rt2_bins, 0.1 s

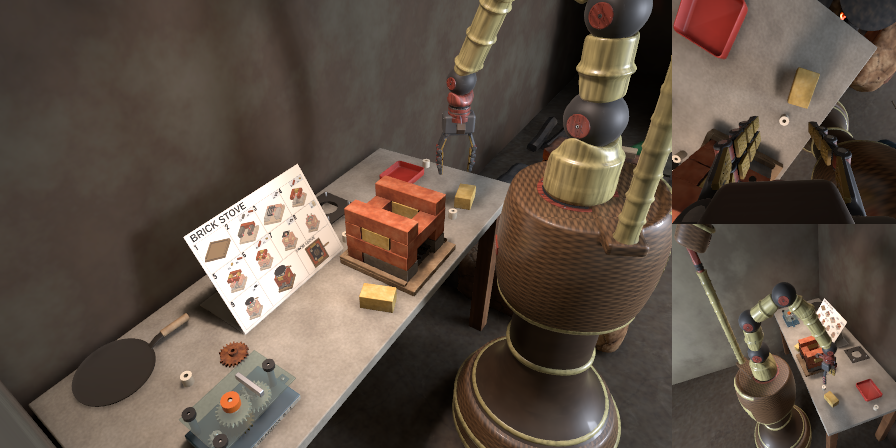R 319 -285 174, 0 1 -100, -99 -13 0, 78. Base. Camera 356 1072 949, 21 -78 -59, -98 -20 -9

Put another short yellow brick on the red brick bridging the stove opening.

0 121 118 117 128 128 114 104 128 128 128
